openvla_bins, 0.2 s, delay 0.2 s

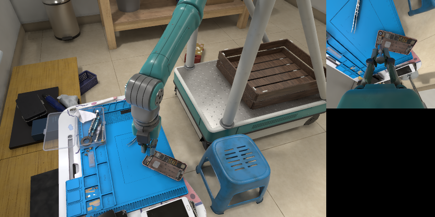R -45 122 704, -1 69 73, 98 15 -13, 14. Camera 673, 1 -69 -72

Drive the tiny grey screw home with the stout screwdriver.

128 127 127 129 110 110 13
